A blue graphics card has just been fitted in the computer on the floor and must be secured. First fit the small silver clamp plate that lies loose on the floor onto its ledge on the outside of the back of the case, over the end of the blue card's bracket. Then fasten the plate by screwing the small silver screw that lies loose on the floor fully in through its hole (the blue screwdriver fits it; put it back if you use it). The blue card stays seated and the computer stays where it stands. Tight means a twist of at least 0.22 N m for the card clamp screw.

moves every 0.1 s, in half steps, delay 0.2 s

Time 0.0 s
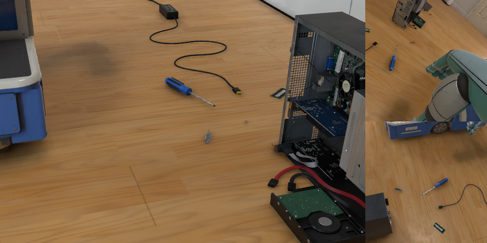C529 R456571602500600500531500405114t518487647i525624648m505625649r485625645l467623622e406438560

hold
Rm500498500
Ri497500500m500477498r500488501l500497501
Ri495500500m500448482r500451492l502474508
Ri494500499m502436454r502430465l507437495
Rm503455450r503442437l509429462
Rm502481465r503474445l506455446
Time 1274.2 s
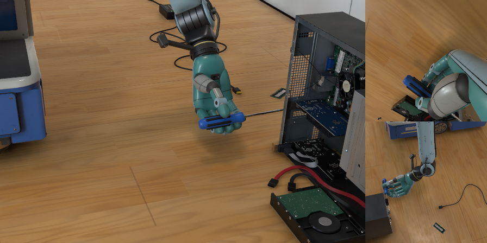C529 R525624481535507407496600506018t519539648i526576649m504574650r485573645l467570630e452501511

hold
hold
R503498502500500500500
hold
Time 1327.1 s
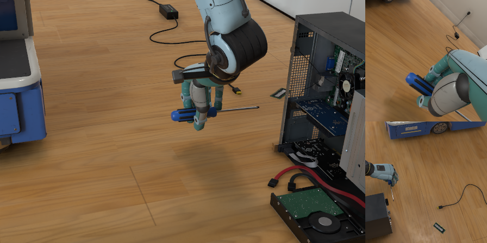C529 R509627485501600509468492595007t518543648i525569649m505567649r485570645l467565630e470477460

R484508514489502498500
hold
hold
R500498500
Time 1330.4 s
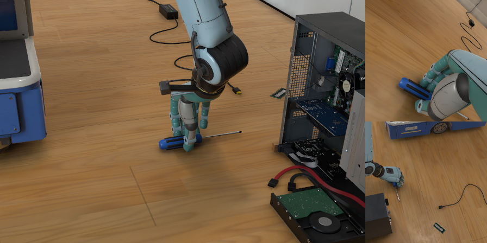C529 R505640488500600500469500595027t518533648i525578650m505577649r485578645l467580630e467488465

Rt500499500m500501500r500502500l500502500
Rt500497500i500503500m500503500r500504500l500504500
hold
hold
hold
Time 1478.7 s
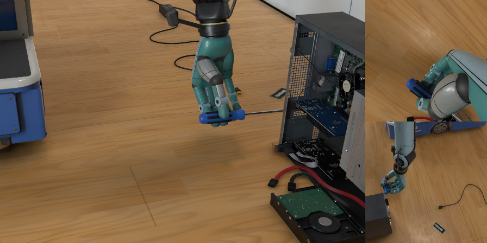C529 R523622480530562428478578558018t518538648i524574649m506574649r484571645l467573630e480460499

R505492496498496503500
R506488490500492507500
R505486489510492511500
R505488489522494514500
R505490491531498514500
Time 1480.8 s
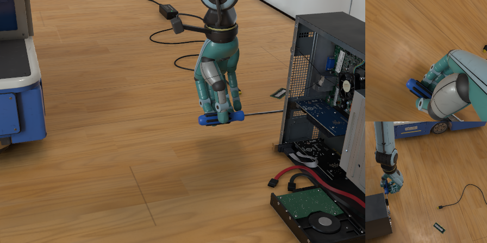C529 R523623481525581447476558578018t518538648i525574649m505574649r485571645l467573630e483456487

R507480481508488517500
R507486485524494517500
R505490489537498516500
R505494496541502514500
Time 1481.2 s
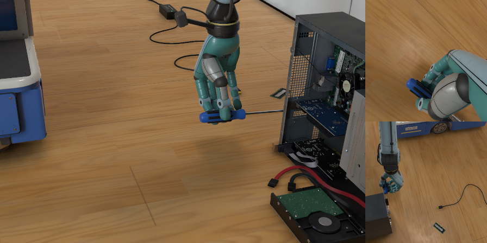C529 R523620479524581446468559574018t518538648i525574649m505574649r485571645l467573630e483455485

R502496508532510508500
R498498518517516503500
R497500520494514499500
R498500515475508494500
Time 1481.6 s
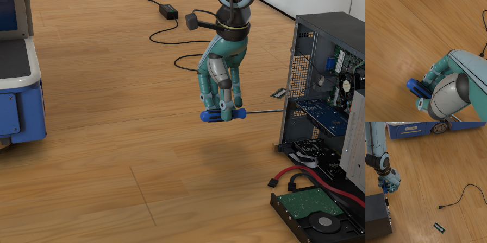C529 R523620479517591461466542584018t518538648i525574649m505574648r485570645l467573630e483456477

R498502511464502490500
R499502509461498488500
R500506504471496487500
R501510498482492487500
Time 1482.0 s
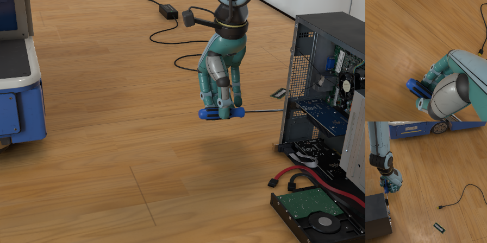C529 R523620481518585450471553580018t518538648i525574649m505574648r485570645l467573630e483455485

R500510496493492489500
hold
R501502498
hold
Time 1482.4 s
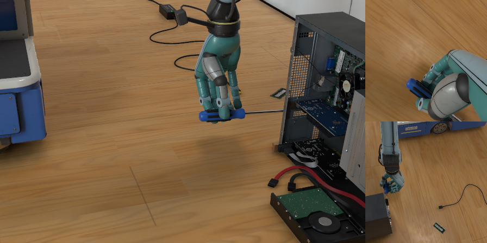C529 R523621480525578443473562573018t518538648i525574649m505574648r485570645l467573630e483456488

hold
R498498499
R494498499
hold
R494500499
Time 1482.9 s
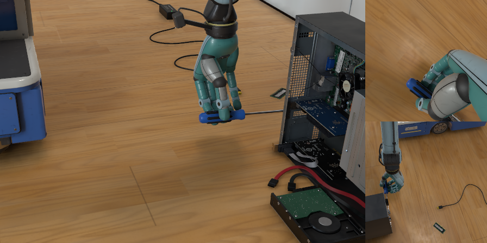C529 R523621480526578443473562573018t518538648i525574649m505574648r485570645l467573630e483455488

Rt500524491i500486495m500495498r501495498
hold
hold
hold
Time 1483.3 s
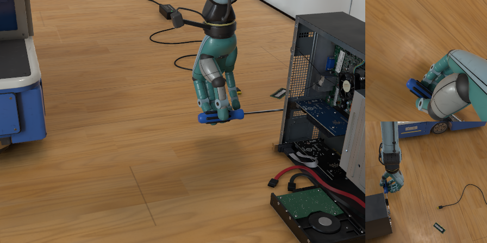C529 R522621480526578443473562573018t518538648i526574649m505574648r485570645l467573630e483455488

R501500498
R504500500
R509500501
hold
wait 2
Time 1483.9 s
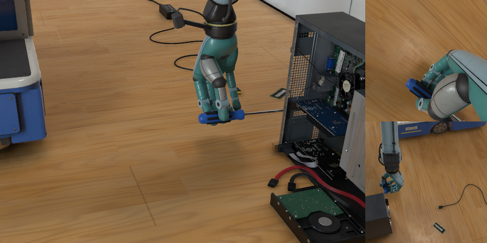C529 R523622480526578443473562573018t518538648i526574649m505574648r485570645l467573630e483456488

R502498501
hold
hold
R503498502
R504498500
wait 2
R506492499500498504500
R506484499498498511500
R507482497510498514500
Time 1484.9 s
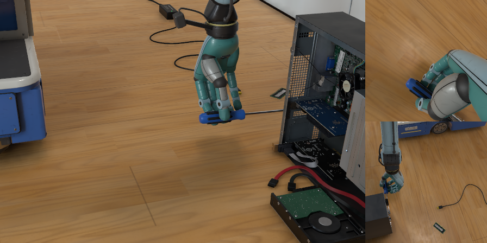C529 R523622480526578443472562573018t518538648i526574649m505574648r485570645l467573630e483456488

R506486494524500515500
R507490493537502516500
R506496494544502513500
R504510498539502501500
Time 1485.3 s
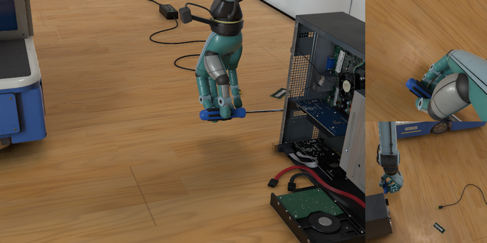C529 R523620480521583448468556576018t518538647i526574649m505574648r485570645l467573630e483455484

R500524500528502485500
R498528503505504477500
R498520503481504477500
R500510504470502484500
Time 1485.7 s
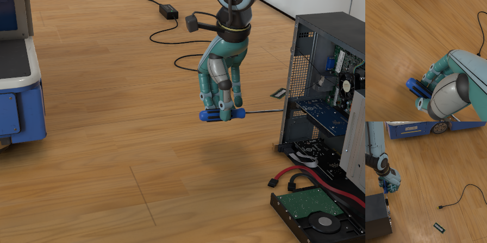C529 R523622480520591464468541586018t519538647i526574649m505574648r486570645l467573630e483457476

R501504506470500488500
R500502504475500491500
R502500504477502491500
R504490505479500499500
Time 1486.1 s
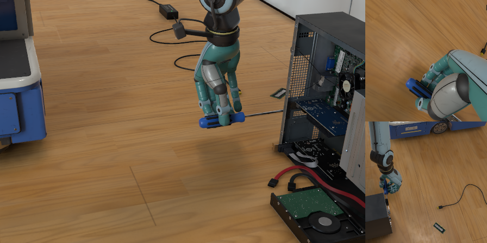C529 R523624480527584452473554580018t519538647i526574649m505574648r486570645l467573630e483456483

R505476503484498511500
R507470500495498520500
R508472495512498522500
R507482493529500518500
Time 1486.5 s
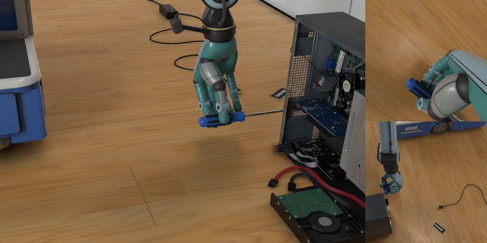C529 R523622480526579444472562574018t519538647i526574649m505574648r486570645l467573630e483456488

R507490493542502516500
R505502496541504506500
R502520501534504490500
R498528503514504481500
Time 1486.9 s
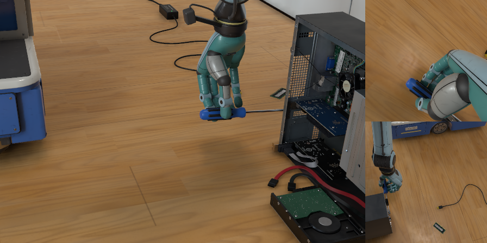C529 R523619479518588455466548581018t519538647i526574649m505574648r486570645l467573630e483455479

R499524502490502478500
R499514502474502481500
R500506504471502487500
R500502504473502490500
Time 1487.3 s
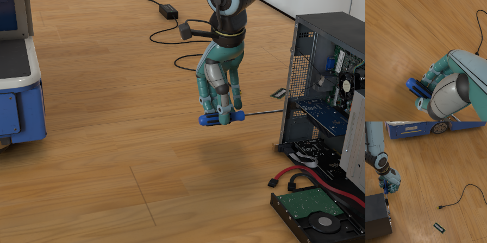C529 R523623480524589461471545584018t519538647i526574649m505574648r486570645l467573630e483457479

R500500504475502491500
R501498506478500494500
R503492507484500499500
R504486505490498505500
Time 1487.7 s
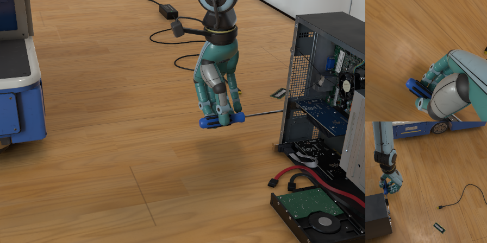C529 R523623480528581448474559577018t519538647i526574649m505574648r486570645l467573630e483456486

hold
R504490500
R504494500499500502500
hold
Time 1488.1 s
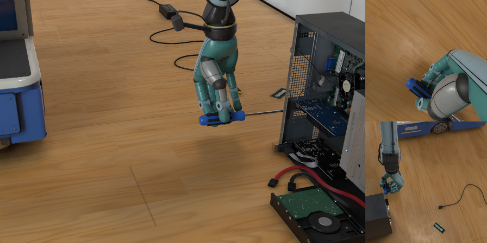C529 R523622480527578444473562573018t519538647i526574649m505574648r486570645l467573630e483456488

hold
hold
R504492500499500506500
R504486498498498511500
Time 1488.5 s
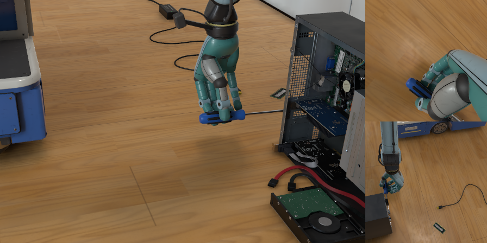C529 R523622480526578443472562573018t519538647i526574649m505574648r486570645l467573630e483456488

R505484496510498514500
R504486493524500515500
R505490491535502515500i498485495m501495499r500496498
R504494493544502513500
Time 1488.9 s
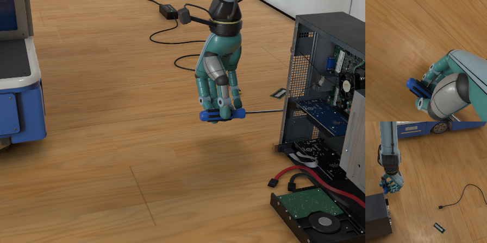C529 R523620480522581446468558575018t519538647i526574649m505574648r486570645l467573630e483455486

R504510498539502501500
R500524500528504485500
R498528503505504477500
R498520503483504478500
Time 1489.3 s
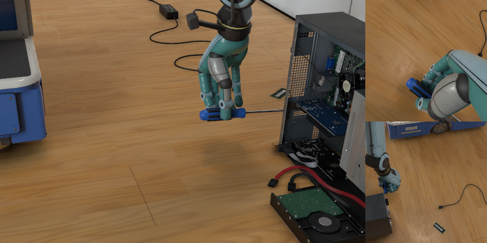C529 R523621480518591463467541585018t519539647i525574649m505574649r485570644l467573630e483456477

R498510503470502484500
R500504504470502488500
R500502504473500490500
R501502506476500493500
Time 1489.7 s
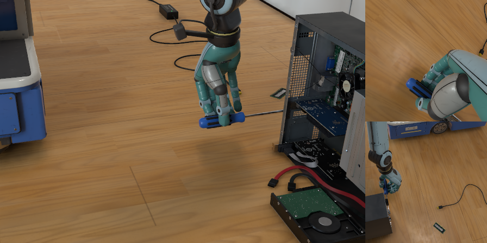C529 R523624480526585453473553581018t518539647i525574649m505574649r485571644l467573630e483456482

R503492507481500500500
R505476503484498511500
R507468497496498518500
R506472494512498522500
